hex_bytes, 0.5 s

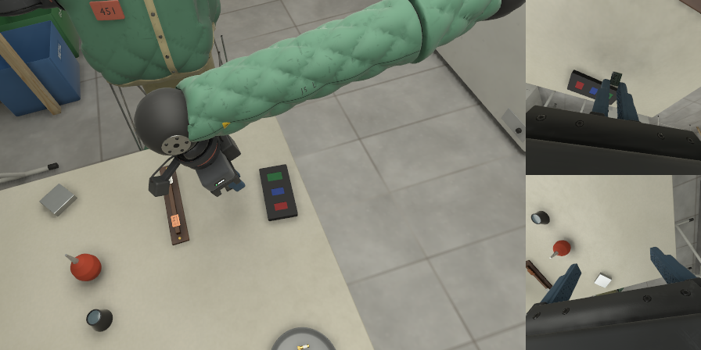R -505 428 159, 0 100 0, -99 0 -17, 110. L -92 553 331, 28 95 12, -42 1 91, 13. Camera 609, -6 85 52, 100 8 0

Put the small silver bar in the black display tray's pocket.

8017FD8008008007FF00069D6F68F992561BB10EAB
